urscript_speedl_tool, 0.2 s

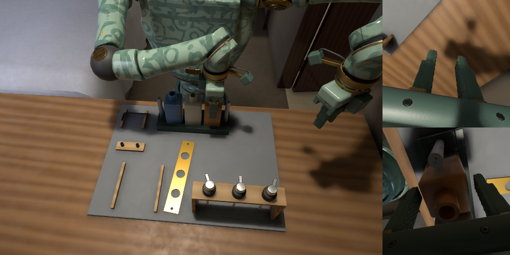R 59 580 495, 0 100 -1, -9 -1 -100, 72. L 309 467 349, 0 100 0, 87 0 49, 27. Base. Camera 695, -1 82 58, 100 1 0

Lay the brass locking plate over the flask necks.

speedl(in_tool([-0.002, 0.000, -0.008, 0.00, 0.00, 0.00]), a=5) # right
rq_move(89) # right
speedl(in_tool([0.000, 0.000, 0.000, 0.00, 0.00, 0.00]), a=5) # left
rq_move(193) # left
set_base([0.000, 0.000, 0.00])
